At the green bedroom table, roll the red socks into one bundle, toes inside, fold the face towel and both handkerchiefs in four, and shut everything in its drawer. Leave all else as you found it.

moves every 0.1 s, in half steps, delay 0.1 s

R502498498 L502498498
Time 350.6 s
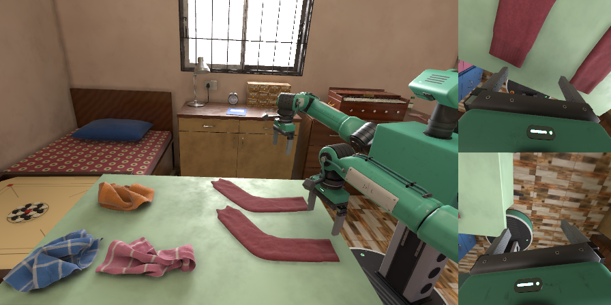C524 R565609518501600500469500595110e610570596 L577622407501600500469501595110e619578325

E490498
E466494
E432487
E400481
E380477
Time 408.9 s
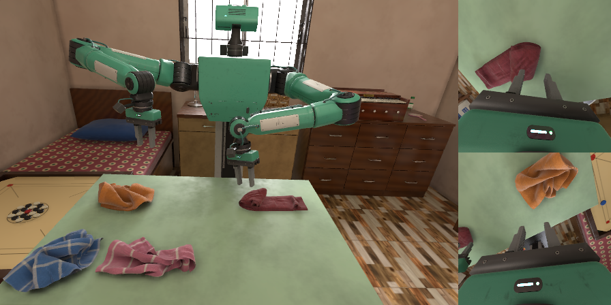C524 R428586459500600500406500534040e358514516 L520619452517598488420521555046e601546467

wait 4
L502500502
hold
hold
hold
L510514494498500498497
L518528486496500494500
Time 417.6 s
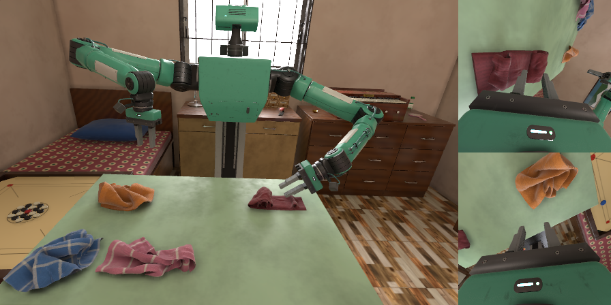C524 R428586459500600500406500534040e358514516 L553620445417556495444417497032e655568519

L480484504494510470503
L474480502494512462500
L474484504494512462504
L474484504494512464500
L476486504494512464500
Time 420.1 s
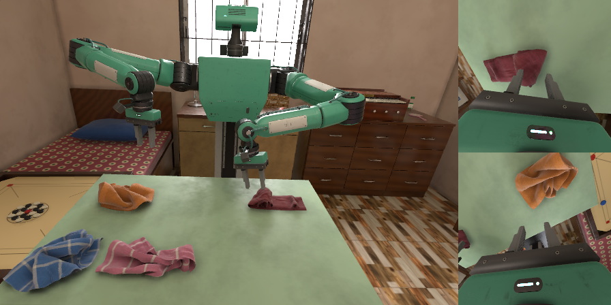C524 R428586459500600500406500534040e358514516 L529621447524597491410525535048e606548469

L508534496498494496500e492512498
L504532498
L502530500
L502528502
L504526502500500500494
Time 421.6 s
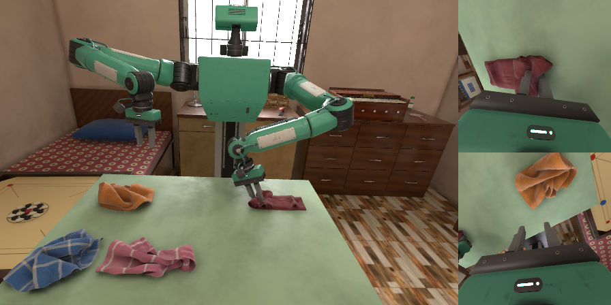C524 R428586459500600500406500534040e358514516 L533631445544588484417547530017e595551466

L510504500
L510506500500500500494
L508506500502500500494
L506506502502500500495
L506506502500500500495
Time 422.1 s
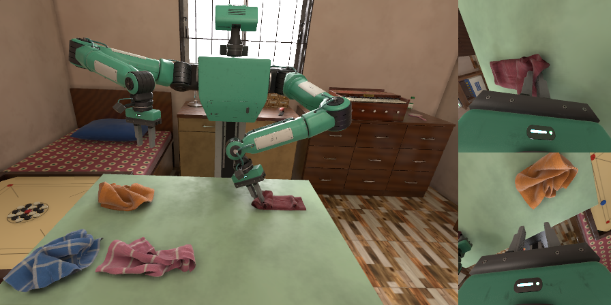C524 R428586459500600500406500534040e358514516 L534631444547586483419550529009e595551466

hold
hold
hold
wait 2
L508496502502496514500e526492506
L508486502504492528500
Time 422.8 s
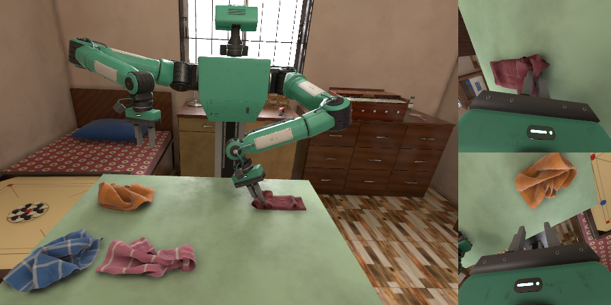C524 R428586459500600500406500534040e358514516 L534631444545588483417548528009e596550466

L510478502504490536500
L512472502504492536500
L512472504504492536500
L514474504504490536500
L516478504504490536500
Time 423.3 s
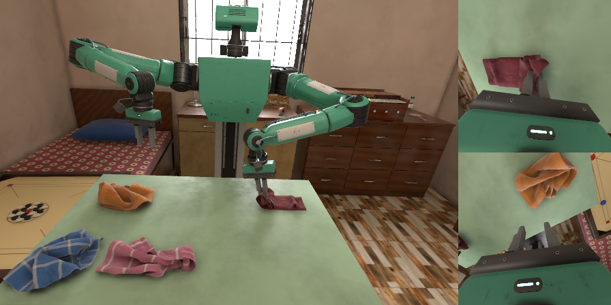C524 R428586459500600500406500534040e358514516 L537625445516598489404518522008e616550474

L518482504504492536500
L520484504504492534500
L522486504504490534500
L522488506504490534500e564508552
L524490504502490536500e562508556
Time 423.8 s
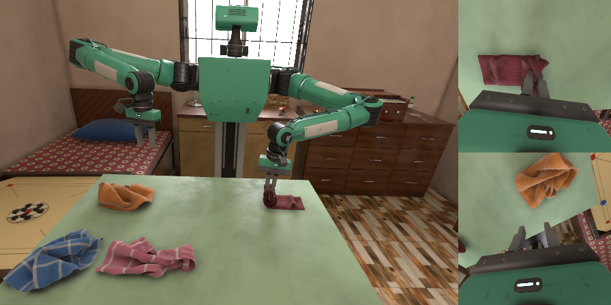C524 R428586459500600500406500534040e358514516 L543621446483598493402484513008e634552487

L524494504502492536500
L524496504504492536500
L524500504504492534500
L524502504504490534500
L524506506504490536500
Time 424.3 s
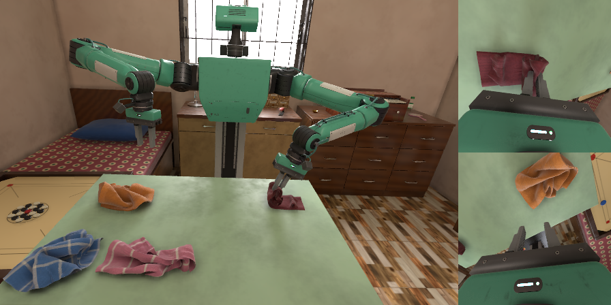C524 R428586459500600500406500534040e358514516 L549621446454589493411454505008e648556502

L522508506504490536500
L520510504502492536500
L518512504502492534500
L516514502504490534500
L514514502504490534500
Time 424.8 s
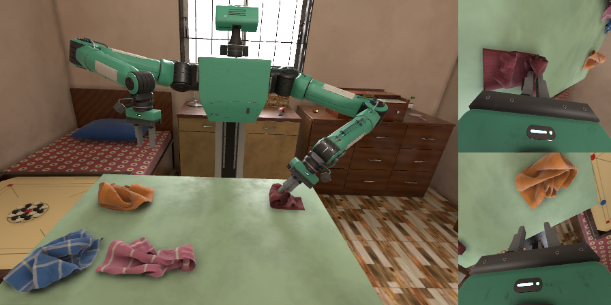C524 R428586459500600500406500534040e358514516 L553624447432572491428431497007e655562515

L512516504504490536500
L510516504502492532500
L506510502502494520500
L500502500500498508500e498506502
L498498502e498498496
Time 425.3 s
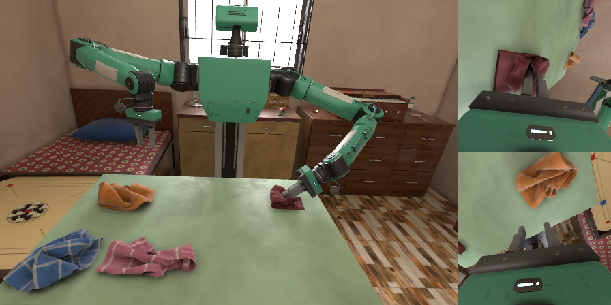C524 R429586459500600500406500534040e358514516 L555627447418556488444417492007e656567522

hold
hold
hold
L496494502500500500507
L494490502500500500521
L492488500
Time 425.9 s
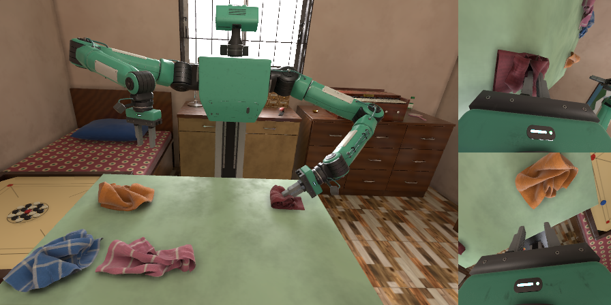C524 R429586459500600500406500534040e358514516 L555626447418556488444417492028e656567522

L496490500
L510490504
L526490506
L534490506
L536490506500500500503
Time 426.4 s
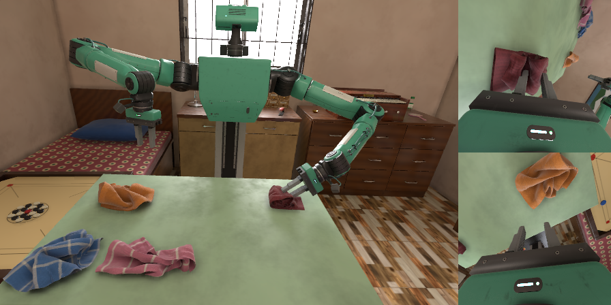C524 R428586459500600500406500534040e358514516 L557624447418556488444417492028e658565524

L530486506
L526480506
L524474506
L522476506
L514484504
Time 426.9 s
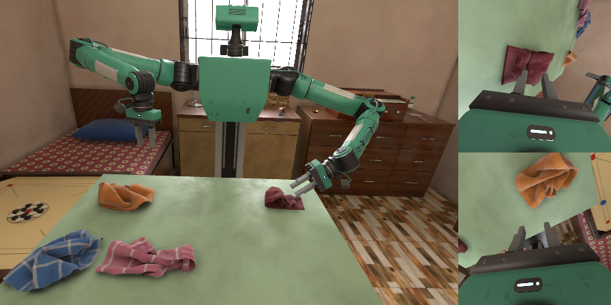C524 R429586459500600500406500534040e358514516 L565619449418556488444417492031e661561529

hold
hold
hold
hold
hold
L488492502500502486503
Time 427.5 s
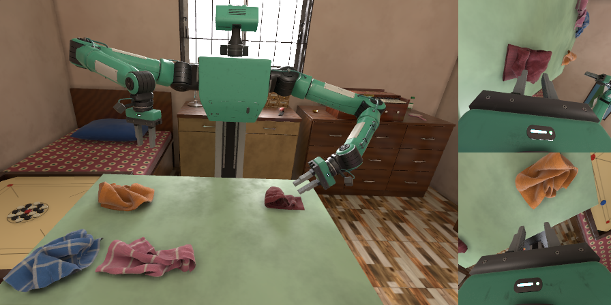C524 R429586459500600500406500534040e358514516 L566618449418556488444417492031e661561529

L478486502502504470504
L472482502502506462500
L472486504502506462500e484474448
L474488502500506462500e478476442
L474488502500506460504e474484440
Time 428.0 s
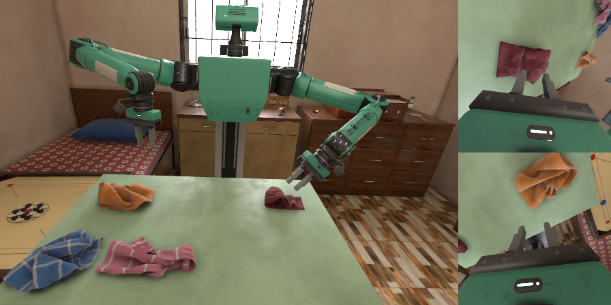C524 R428586459500600500406500534040e358514516 L559615449441581492419441495039e658555518

L476488502502504460500e468490438
L476490502502504462500e462488434
L474494502502506462500e458484430
L474498504502506462504
L474498504502504462500
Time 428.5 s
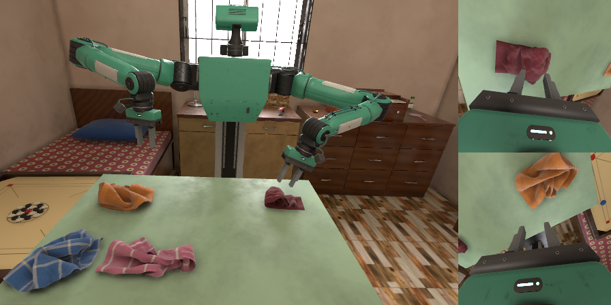C524 R428586459500600500406500534040e358514516 L553614449469595496405469498043e648552501

L474500504500504460500
L474504502500506462500
L474506502502506462503
L476506502502506462500
L474508504502506462500
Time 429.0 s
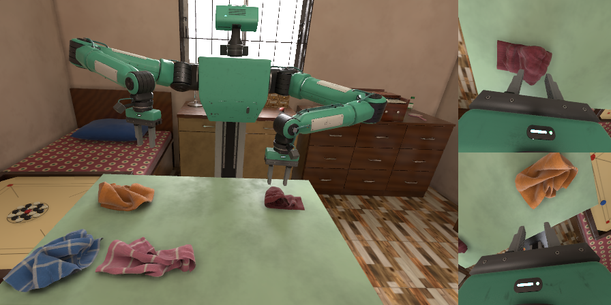C524 R428586459500600500406500534040e358514516 L547615449503600498400504502046e631549484

L476510504502506462500
L476508504502504464500e414488446
L486504502500502476500
L496500502500502490503
hold
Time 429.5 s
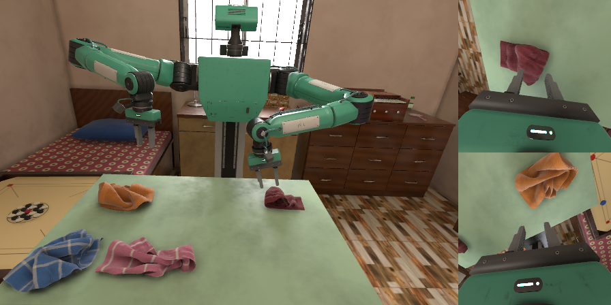C524 R428586459500600500406500534040e358514516 L542617449528596498404528506049e615547473

L504500502500500502500
hold
L500498502
hold
hold
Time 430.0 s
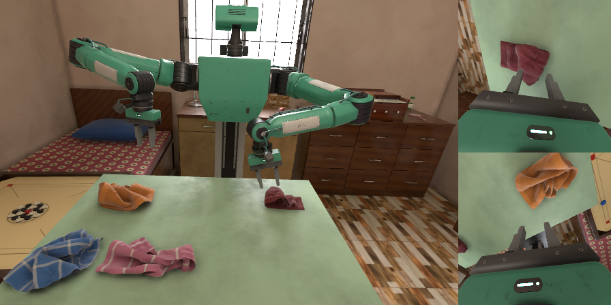C524 R428586459500600500406500534040e358514516 L542617449528596498404528506049e615547473

hold
hold
hold
L502500502
L504500502
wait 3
L504514500500502498500
L508528496498504494497
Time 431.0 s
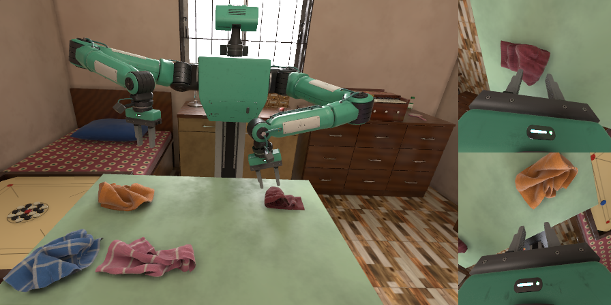C524 R428586459500600500406500534040e358514516 L543618449528596498404528506049e615547473

L510536494498504492500
L508534494498504492500
L506534498500504496500
L502530502
L502528502
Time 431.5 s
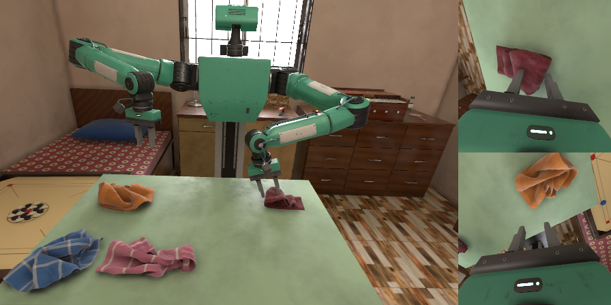C524 R428586459500600500406500534040e358514516 L544628448533594497406533509046e613552473

L502528502500500500494
L504518502498500496500
L506506500498500492494
L508500500498500488500
L510500500498500486493
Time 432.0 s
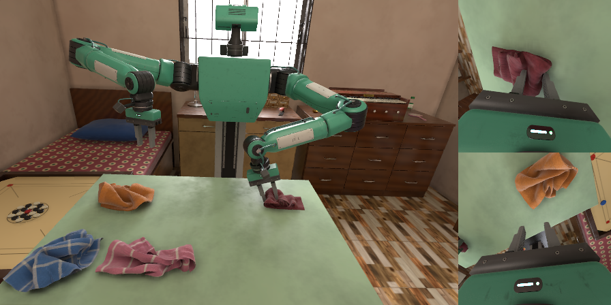C524 R428586459500600500406500534040e358514516 L545631448539592496408539509028e610553472

L510502502498500484500e474496488
L512502502498500482494e468494486
L510502502498500482500
L512502502500498484493
L510504500500498490500
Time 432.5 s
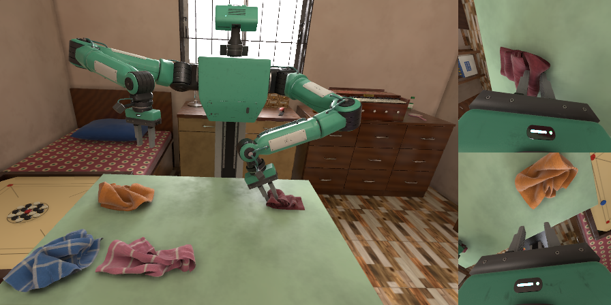C524 R428586459500600500406500534040e358514516 L547631447552585495415552508018e604552469

L510504500500500496492
L510506502
L512506502500500500493
L510506502500500500493
L508504502500500500493
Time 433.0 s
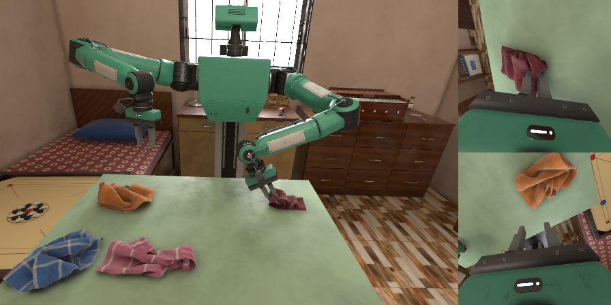C524 R428586459500600500406500534040e358514516 L548631447553584494416553508013e604552469

L508504502500500502493
L506504502500500502494
hold
hold
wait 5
L506494502502500514500
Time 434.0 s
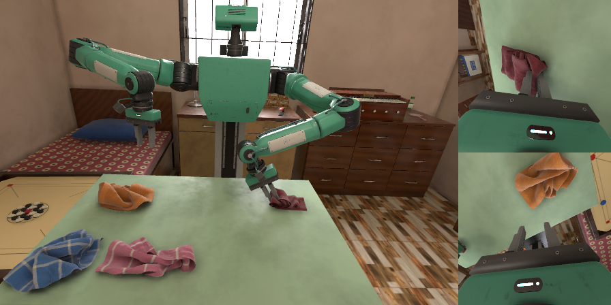C524 R428586459500600500406500534040e358514516 L548631447553585494416553508013e604552469

L508484502502498530500
L512476502502498538500
L512472502502498538500
L512472500502500536500
L514474500502500536500
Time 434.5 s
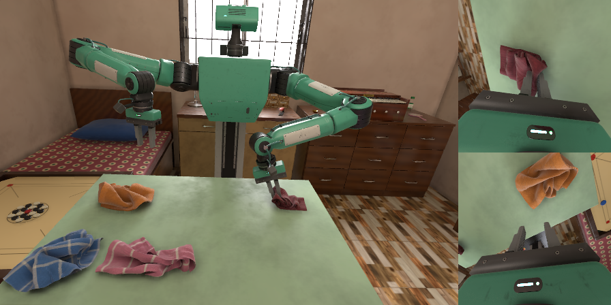C524 R429586459500600500406500534040e358514516 L550626447529596496405529508012e622550477

L518476502504498536500
L522478502504498536500e566496550
L524482502502498536500e564498554
L524484500502498536500e560502556
L526488500502500536500
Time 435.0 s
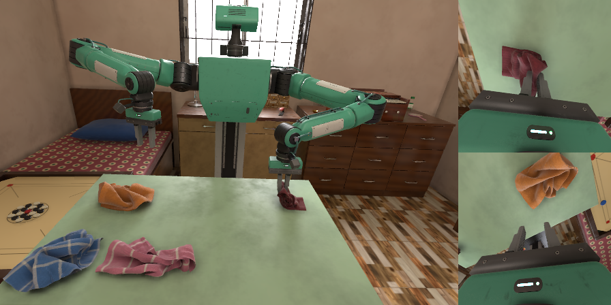C524 R428586459500600500406500534040e358514516 L555621447498600499400498507011e639550491

L528492500502500534500
L528494502502498534500
L528498502502498536500
L528500500502498536500
L526502500502498536500
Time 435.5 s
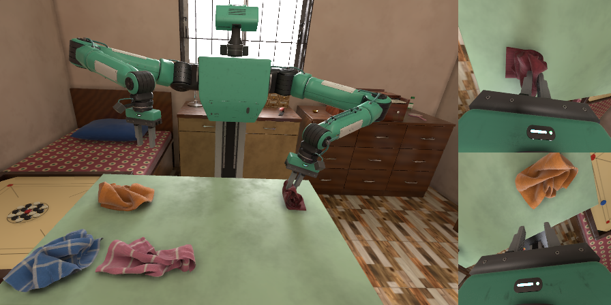C524 R428586459500600500406500534040e358514516 L563620447464593501407464506011e652553507

L524506500502500536500
L526510500502500536500
L524512502502498534500
L522514502502498534500
L518514502502498536500
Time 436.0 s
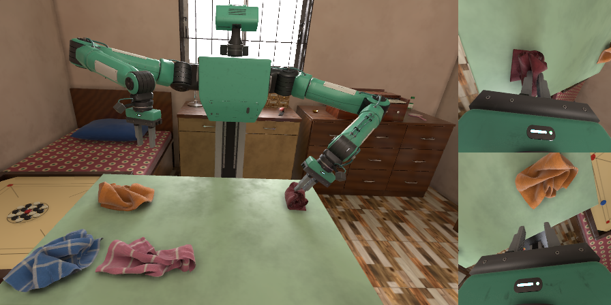C524 R429586459500600500406500534040e358514516 L569623447437577502423437504010e657557518

L516516500502498536500
L512520502502500534500
L508518502502500532500e496528508
L504510502502498522500e496516500
Le498508500
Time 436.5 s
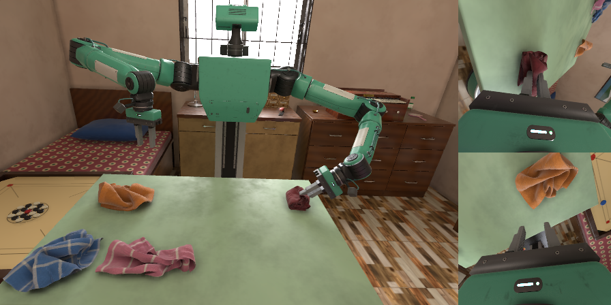C524 R429586459500600500406500534040e358514516 L572627447417556502444417502010e658563523

hold
L498500502
hold
hold
L496496502500500500510
L494490502500500500520
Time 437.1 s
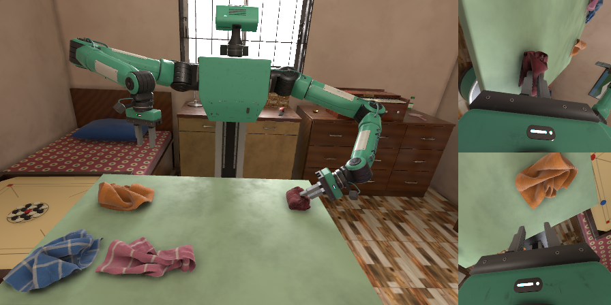C524 R429586459500600500406500534040e358514516 L572627447417556502444417501020e658564523

L492486502
L494486502
L508488502
L526490500
L536492500
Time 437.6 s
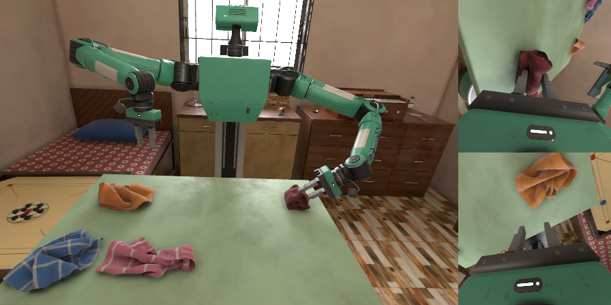C524 R428586459500600500406500534040e358514516 L572624447417556502444417502030e659563524

L536490500500500500503
L532484502
L526476502
L522472500
L520474500
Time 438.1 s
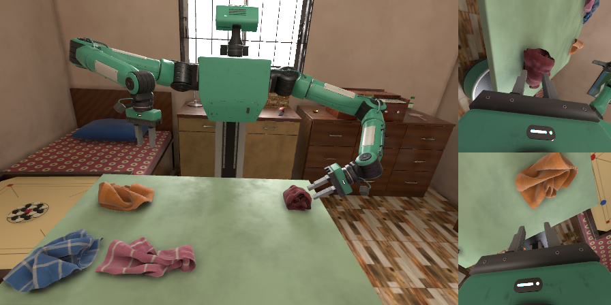C524 R429586459500600500406500534040e358514516 L580620447417556502444417501033e661560527

L514484502
hold
L500498502
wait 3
L498498502
hold
hold
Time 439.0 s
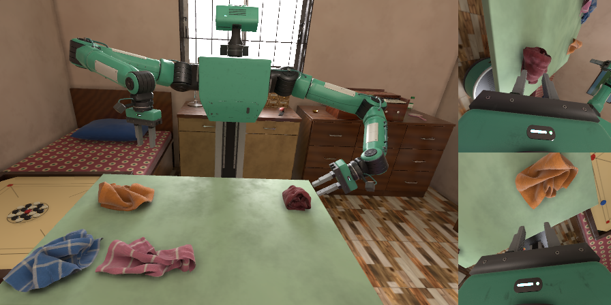C524 R429586459500600500406500534040e358514516 L582618446417556502444417501033e661559528

L498498502
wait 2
R500508502500514498500 L498480500496504490503
R500518502498528498500 L496462500492508482505
R500526502498534500500 L494452500488508478500e504468494
R500526502498534500500 L492456502488508478500
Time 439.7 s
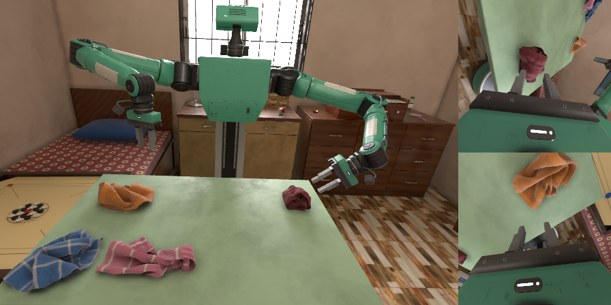C524 R429589459500600499412500548040e358515516 L582612446423564503436423508038e662555527

R500524500498536498500 L490458500490508478500
R502522500498536498500 L486462502490510480503
R502522500498534498500 L478462502484516486500
R502524502498534500500 L472466504480522492500
R500524502498534500500 L468470504478526496500
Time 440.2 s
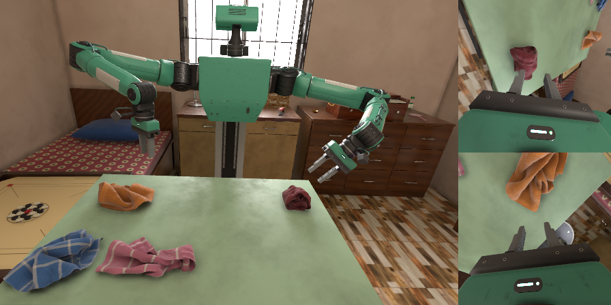C524 R429597458500600498434502575040e358517514 L577602446434575502428437528041e661551525

R500524502496534498500e498524496 L464472504476526496500
R502522502496534498500 L460474506476526496500
R500524502498534498500 L458474506478526496503
R502524500498534500500 L460474506478526498500
R502524500498534500500 L462476504478524498500
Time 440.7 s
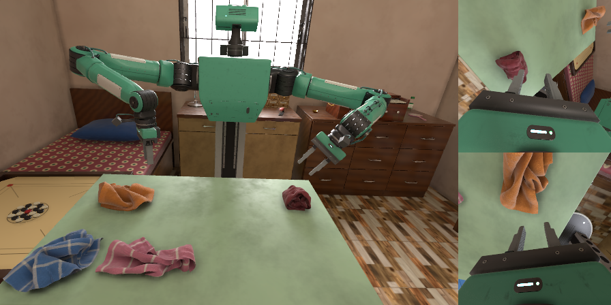C524 R430603458500600495460504592040e358521513 L566595447437578501436448557044e659551520

R502522502498534498500 L460474504478524496500
R500524502498536498500 L458474504476526496500
R500524502498534500500 L458474506476526496500e486494472
R502524502498534500500 L460476506478526496503e486494472
R502522502498534498500 L460474506478526496500e486496472
